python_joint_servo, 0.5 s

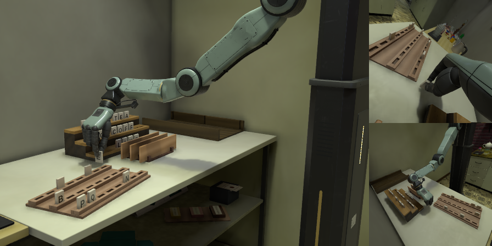R joints -7 43 46 40 -89 -90, 683 212 61, -1 6 -100, -11 99 6, 0, tips 19 45 149, 22 68 151, 8 53 78, -13 50 69. Torso joints 647. Base. Camera -456 1198 477, 59 -78 -20, -80 -60 1
arm.servo_j([-0.124, 0.745, 0.802, 0.703, -1.549, -1.571])
arm.gripper.move(0.000)
arm.move_thumb(0.019, 0.045, 0.149)
arm.move_index(0.022, 0.068, 0.151)
arm.move_middle(0.008, 0.053, 0.078)
arm.move_ring(-0.013, 0.050, 0.069)
torso.move(0.647)
base.move(0.000, 0.000, 0.000)

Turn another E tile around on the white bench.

arm.servo_j([-0.123, 0.798, 0.662, 0.705, -1.503, -1.664])
arm.move_thumb(0.020, 0.054, 0.147)
arm.move_index(0.023, 0.060, 0.149)
